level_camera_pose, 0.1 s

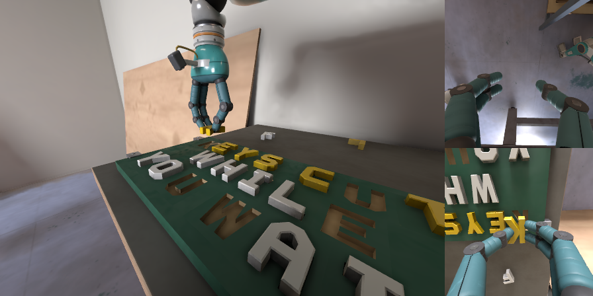R -26 64 335, 0 100 -1, -73 0 68, 16, tips 0 -17 145, 12 17 146, -12 16 147. L -546 -22 268, 0 100 0, 70 0 -71, 56, tips 0 37 145, 12 -35 147, -12 -36 146. Base. Camera 131, 0 34 94, 100 0 0
R493516334500600499427500568016t500500500i500500500m500500500 L363495317500600500570500429056t500500500i500500500m500500500 B500500500

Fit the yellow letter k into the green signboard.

R492518335500600500428500570001t500512495i500491497m500491496 L363494317500600500570500429056i500499500
